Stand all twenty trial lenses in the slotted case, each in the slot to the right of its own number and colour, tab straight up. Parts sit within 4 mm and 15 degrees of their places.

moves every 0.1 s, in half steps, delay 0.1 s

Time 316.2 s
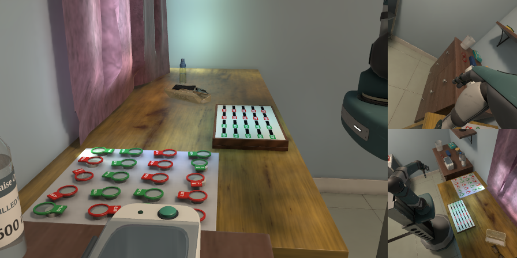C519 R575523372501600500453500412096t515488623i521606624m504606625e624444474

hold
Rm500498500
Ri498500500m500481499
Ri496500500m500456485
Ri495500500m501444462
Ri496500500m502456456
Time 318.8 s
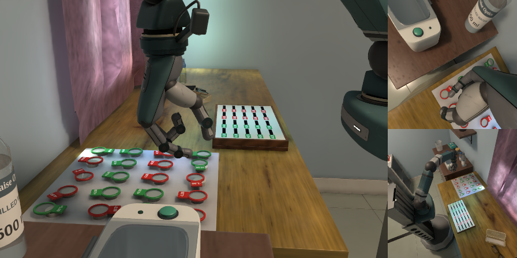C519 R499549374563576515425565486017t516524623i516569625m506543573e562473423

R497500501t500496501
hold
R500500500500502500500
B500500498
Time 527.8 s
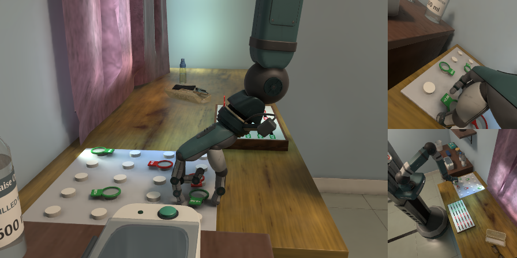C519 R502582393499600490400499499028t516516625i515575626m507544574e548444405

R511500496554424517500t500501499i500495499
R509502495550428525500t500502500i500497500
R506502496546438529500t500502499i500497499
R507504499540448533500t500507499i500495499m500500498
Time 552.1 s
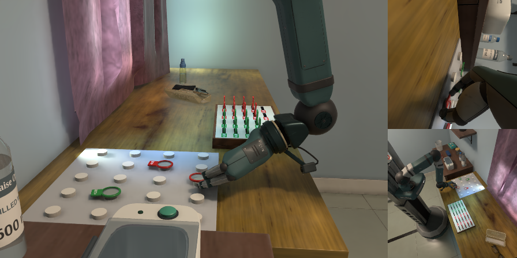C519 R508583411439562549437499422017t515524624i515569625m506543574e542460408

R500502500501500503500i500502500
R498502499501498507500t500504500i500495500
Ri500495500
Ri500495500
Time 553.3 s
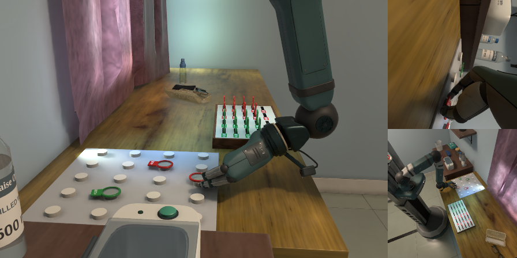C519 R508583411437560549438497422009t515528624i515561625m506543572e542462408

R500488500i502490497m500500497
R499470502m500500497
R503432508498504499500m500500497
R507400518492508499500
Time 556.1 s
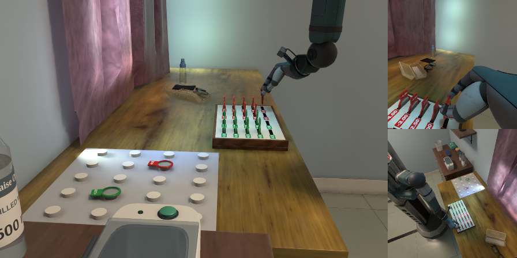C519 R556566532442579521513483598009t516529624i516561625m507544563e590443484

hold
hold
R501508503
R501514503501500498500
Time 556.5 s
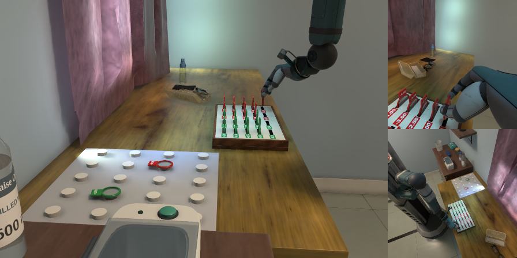C519 R557566533443579521513483598009t516529624i516561625m507544563e590444485

R501520503
R500524500
R500520500
R500514500t500508498i501492498
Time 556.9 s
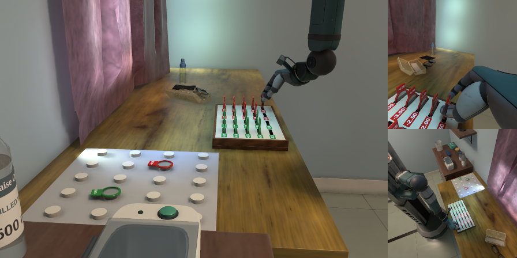C519 R557571533443580521512483598009t516529624i516561625m507544563e590448486

R500508500t500503499i500497499
Rt500499500i500501500
Rt500497500i500503500
Rt500495500i500505500
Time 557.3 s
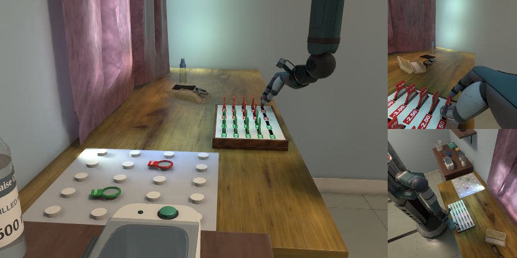C519 R557573533443579522512482598011t516528624i515563626m507544563e589450487

Rt500494500i500507500m500501504
Rt500498500i500505500m500499504
Rm500500506
Rm499500506
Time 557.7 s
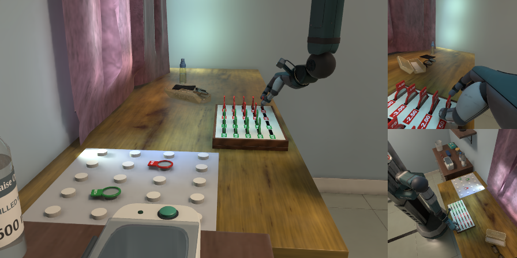C519 R557572533443579522512482598019t515523624i515569626m507544566e589450487

Rm499500506
Rm500499505
hold
Rm500500502
hold
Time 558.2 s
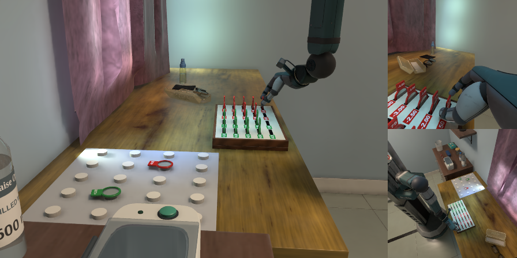C519 R557572533443579522512482598017t516524624i515570626m506543574e589450487

R501494507
R501488512
R502484505
R501482498
R500472496
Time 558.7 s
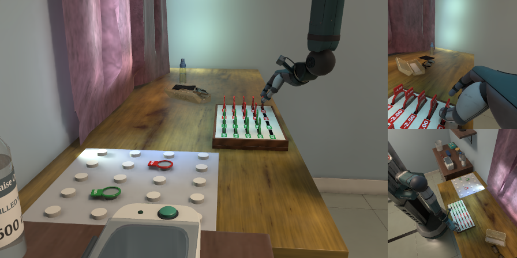C519 R557570534444580522513482598018t516524624i515570626m506544574e590448487

R495460491t500494500i500505500
R477464468496494500500
R454474442492488499500
R434488418489482500500
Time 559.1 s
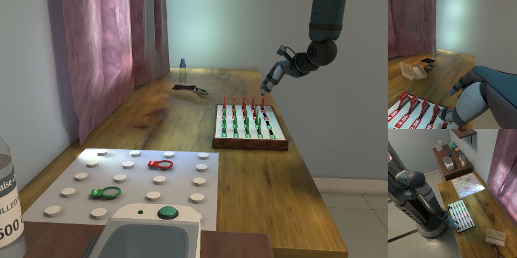C519 R555563531443580520511484598023t515521624i515573626m506544574e590440483

R423496402489478500500
R418500393489476500500
R416498393487474499500
R415500392488474497500
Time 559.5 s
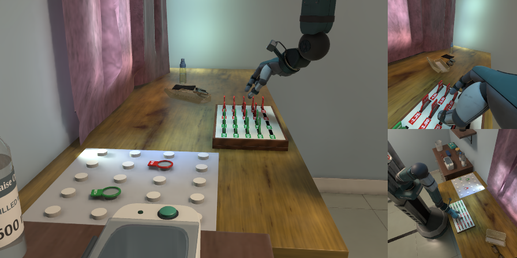C519 R540562511442581504495491600026t515519624i515575626m506544574e580436473

R415500392488472497500
R415500392489474495500
R413500391489474495500
R414498389489474495500
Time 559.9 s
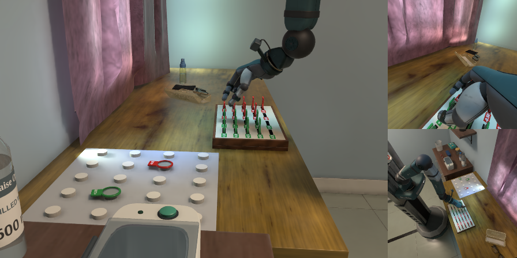C519 R522562487445582486476500597026t515519624i515575626m506544574e569433460

R414498389490474493500
R415500390490474493500
R413500391490476493500
R414500389491478491500
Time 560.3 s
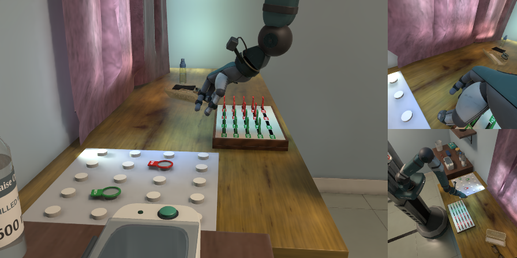C519 R504562464453583470458509590026t515519624i515575626m506544574e561432446

R417504391492478492500
R421522397492480492500
R431540410494484493500
R458552446497490497500
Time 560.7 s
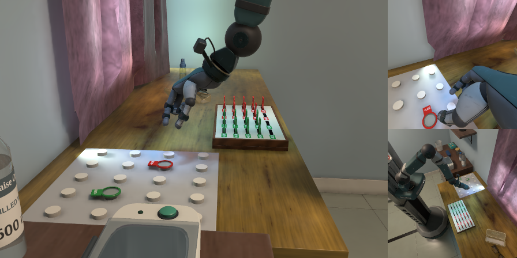C519 R486564441465584458444517581026t515519624i515575626m506544574e554435433

R487550481
R501530498
hold
hold
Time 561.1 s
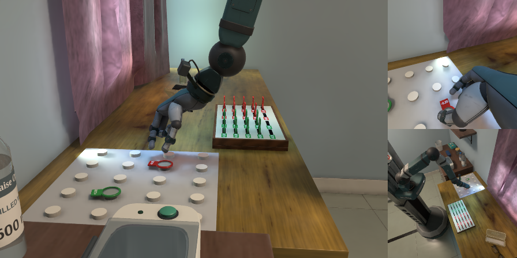C519 R481573433468584455441520578026t515519624i515575626m506544574e549444430

hold
R499518502
R499538502
R500538500
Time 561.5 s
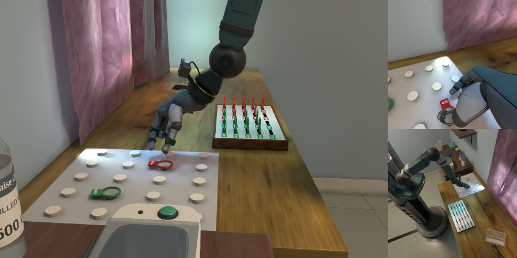C519 R481575433468584455441519579026t515519624i515575626m506544574e548445430

R501528498499500502500
R500516489500502511500
R500508480500500520500
R503506479511490525500
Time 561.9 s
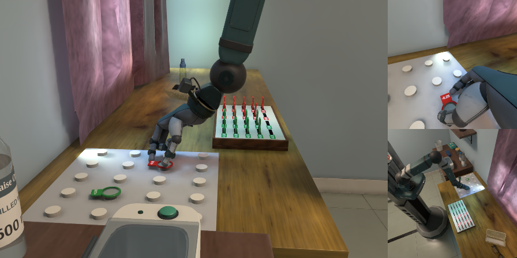C519 R481581432465582455441518579026t515519624i515575626m506544574e546451430

R505506485524476520500
R503502488538460493500
R497494492548444467500
R494492493553434465500
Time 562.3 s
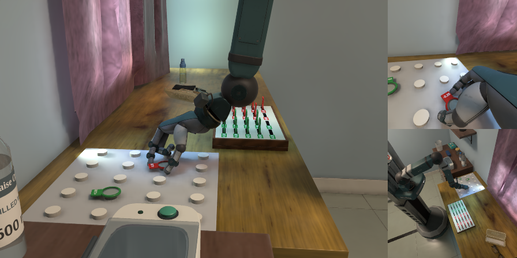C519 R482583429466586463426500568026t515519624i515575626m506544574e545454428

R494496493554428472500
R497498492556424481500
R501498492557420490500
R506500492555424498500
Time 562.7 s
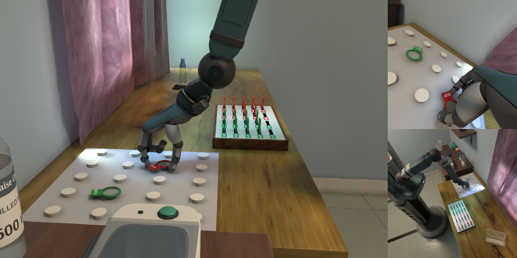C519 R482582429499600494402500520026t515519624i515575626m506544574e546449425

R509500491554428507500
R509500491555430514500
R512502492557436523500
R516508494561440536500
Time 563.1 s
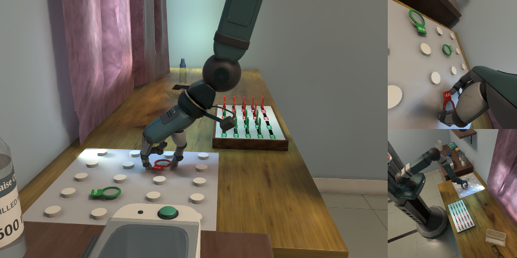C519 R483582429487593534406500465026t515519624i515575626m506544574e546449422

R518510495560450542500
R524510495543468532500
R529508498521486521500t500505500i500495500
R530504500509496510500t500504500i500495499m500500499
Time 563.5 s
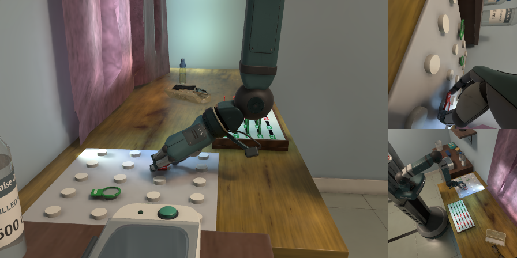C519 R485583428450566556426500433026t515519624i515575626m506544574e543457420

R525502502t500504500i500496500m500499500
R510500498500500500500t500503500i500497500m500500499
R496500494500498500500t499501500i499499500m500500501
R494500495t500503499i500497499m500501500
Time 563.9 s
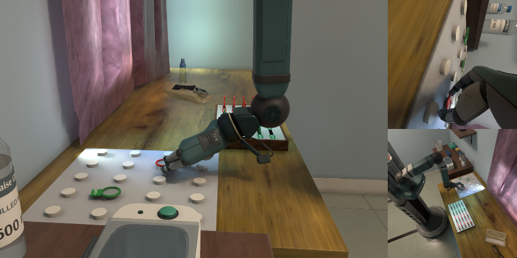C519 R490583428446561557427499432019t516523624i516570625m506543574e542460419

Rt499500500i499500500m500500501
R500500500i500501500
Rt500499501
hold
R497502503499500502500
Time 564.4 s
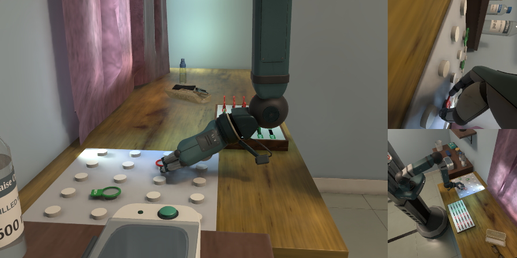C519 R489583427445561557428499431018t515524624i515570625m506543574e542460419

R496502505500502504500t500506500i500496500
hold
R499500502t500506500i500496500
Rt500505500i500496500
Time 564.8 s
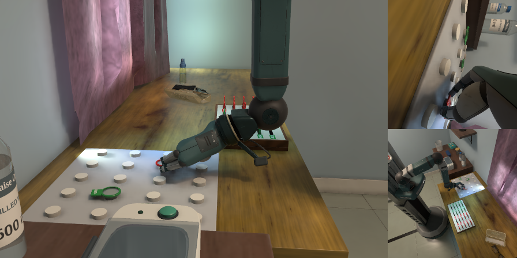C519 R488583428444560557427497431012t515528625i515567625m506543574e542461419

Rt500504500i500496500
Rt500505500i500496500
Rt500503499i500497499
Rt501507498i501494498m500500498
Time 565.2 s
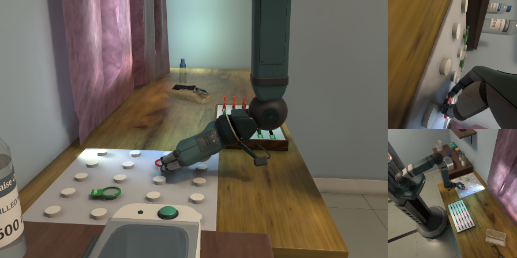C519 R488583428444560557427498432008t515531625i515565626m506543574e542461419

Rt501510496i501490497m500500497
hold
R500498500t500510497i501490497m500500497
R500488500m500500497
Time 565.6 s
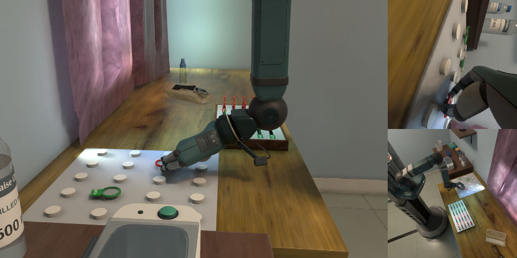C519 R488583428444560557427498432007t515532624i515564625m506543572e542461419

R502470501m500500497
R506428507496504500500
R512392518489510500500t501510497m500500497
R532398547474526499500
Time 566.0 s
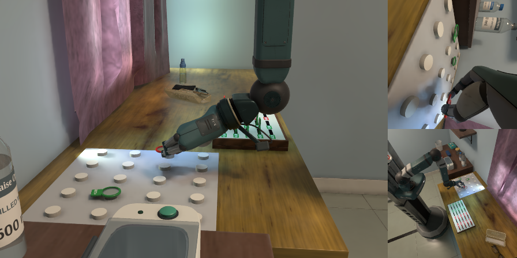C519 R489572429445562557426496433007t515532624i515564625m506544569e544453420

R552422576458542501500
R562448591450552504500m500500497
R564468597449556506500
R565484599451558507500
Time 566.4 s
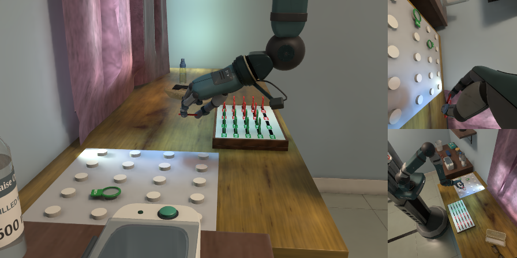C519 R501557444461578549409478465007t515532624i515564625m506544565e554433428

R565492599450558508500m500501498
R566496597453560512500
R567498596454560515500
R567500596455560517500
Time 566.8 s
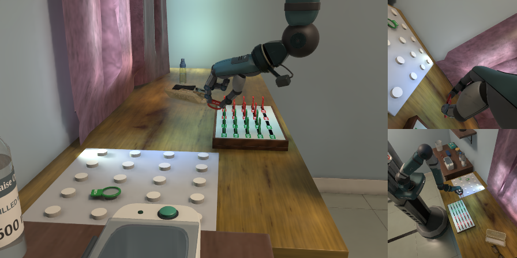C519 R516556464473591531407466517008t515532624i515564625m506545563e562429442

R567500596459560519500
R568500594460560521500
R570502595462562522500
R572502594463562525500
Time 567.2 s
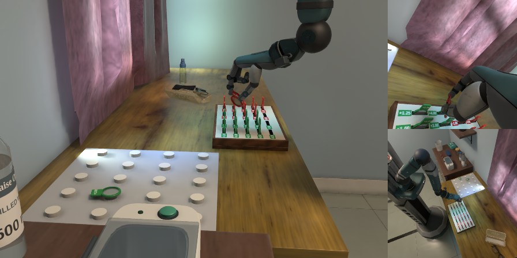C519 R530556482468594514432467566008t515532624i515564625m506545563e570428455

R572502594464562528500
R573506592465562528500
R573510592467562529500
R572522589471560531500
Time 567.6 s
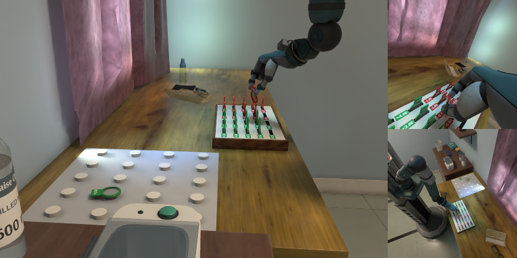C519 R545556501453588506477481595008t515532624i515564625m506545563e580428467

R568536583474556530500
R544546553485534519500
R520548520
R506532505500502500500
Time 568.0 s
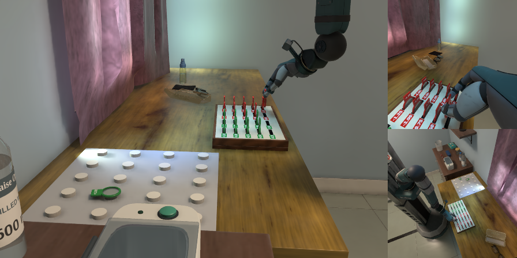C519 R555564514440580510511495599008t515532624i515564625m506545563e587436478

hold
hold
R502500501
R502502501
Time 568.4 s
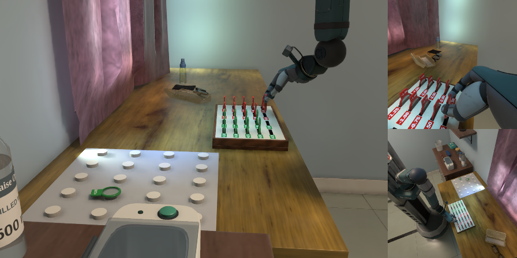C519 R555566514440580511511495599008t515532624i515564625m506545563e586440480

R500506500498500499500
R500512500496502500500
R500520500
R500524500
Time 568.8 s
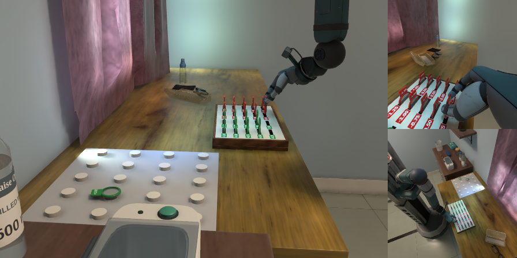C519 R555568514441580510512497599008t515532624i515564625m506545563e586441480

R500520500
R501514498t501508498i501493498
R500508500t500503500i500498500
Rt500499500i500501500
